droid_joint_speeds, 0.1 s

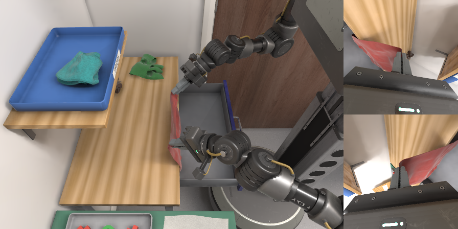R joints -4 9 -24 114 -10 -51 -78, 491 -84 928, 72 38 -57, -51 -27 -82, 2. L joints -2 23 -25 116 -17 -46 -61, 492 145 928, 72 -38 -57, 51 -27 82, 2. Torso joints 881. Base. Camera 477 516 1557, 3 -61 -79, -100 -2 -2

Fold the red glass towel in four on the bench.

[0.24, -0.13, 0.01, -0.48, 0.11, 0.07, -0.02, 1.00, 0.19, -0.18, -0.05, -0.53, 0.19, 0.19, -0.21, 1.00, 0.000, 0.000, 0.000, 0.00]
